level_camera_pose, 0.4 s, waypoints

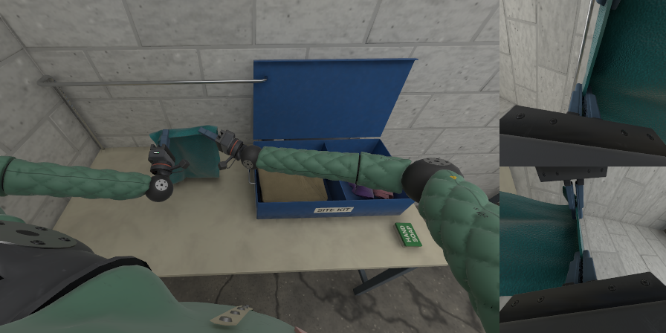R -172 505 604, -88 -23 41, 2 -89 -46, 3. L -303 506 593, -4 -31 95, -1 95 31, 5. Base. Head 20 49. Camera 862, 0 76 65, 100 0 0
R457626401412477541502411454003 L424627398496469595499595531005 B500500500 E500500

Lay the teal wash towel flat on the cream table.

R458650371412484544502405469004 L425650368496478597499597522004
